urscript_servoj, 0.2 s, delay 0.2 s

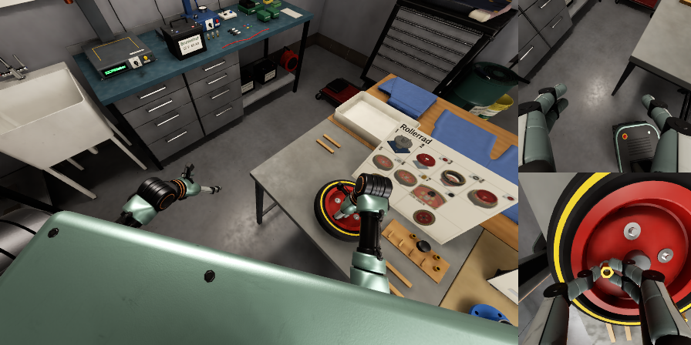R joints 1 0 102 0 -103 46, 421 -234 89, 0 0 -100, 70 -71 0, 9, tips 0 -13 145, 12 13 147, -12 13 146. L joints -31 35 127 22 -53 103, 402 300 151, 60 -11 -79, -18 -98 0, 107, tips 0 63 145, 12 -61 147, -12 -62 147. Torso joints 931. Base. Camera 118 17 797, 50 12 -86, 23 -97 0
servoj([0.0178, -0.0079, 1.7845, -0.0058, -1.7993, 0.7954]) # right
rq_move(237) # right
set_thumb([0.000, -0.013, 0.145]) # right
set_index([0.012, 0.013, 0.147]) # right
set_middle([-0.012, 0.013, 0.146]) # right
servoj([-0.5483, 0.6061, 2.2181, 0.3756, -0.9269, 1.7891]) # left
rq_move(38) # left
set_thumb([0.000, 0.063, 0.145]) # left
set_index([0.012, -0.061, 0.147]) # left
set_middle([-0.012, -0.062, 0.147]) # left
set_torso([0.931])
set_base([0.000, 0.000, 0.0000])

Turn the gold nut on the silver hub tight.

servoj([0.0305, -0.0126, 1.7704, -0.0117, -1.8005, 1.7338]) # right
rq_move(255) # right
set_thumb([0.000, -0.003, 0.141]) # right
set_index([0.012, 0.005, 0.144]) # right
set_middle([-0.012, 0.006, 0.143]) # right
rq_move(39) # left
set_middle([-0.012, -0.062, 0.146]) # left
set_base([0.000, 0.000, 0.0001])
